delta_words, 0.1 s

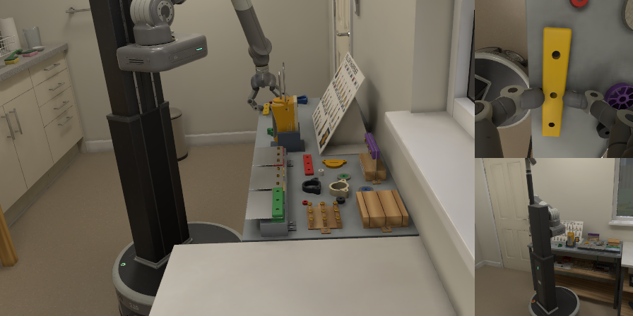R 66 684 2122, 3 100 0, 100 -3 -8, 21, tips 0 -24 157, 30 120 160, 0 21 159, -30 119 162. Base. Camera 1457, -4 39 92, 100 10 0

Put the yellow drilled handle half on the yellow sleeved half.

R right 1 up 4 near 1 tipaway 0 close 15t500520489i500492506m500468479r500492506 B500500500
